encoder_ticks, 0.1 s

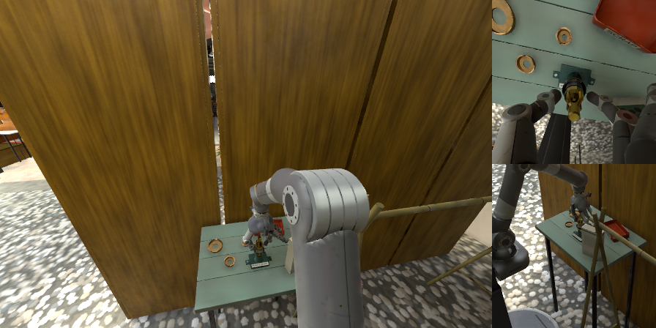R joints 3 19 3 110 -17 60 65, 555 -1 120, 0 0 -100, 18 -98 0, 46, tips 0 -36 176, 30 125 157, 0 34 178, -30 122 159. Torso joints 752. Base. Camera 31 143 776, 90 -14 -42, -15 -99 0
2083,2264,2086,3297,1851,2729,2784,46,0,-36,176,30,125,157,0,34,178,-30,122,159,752,0,0,2048

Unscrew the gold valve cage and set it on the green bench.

2085,2264,2088,3297,1850,2729,2772,26,0,-24,176,30,124,158,0,22,178,-30,125,156,752,0,0,2048
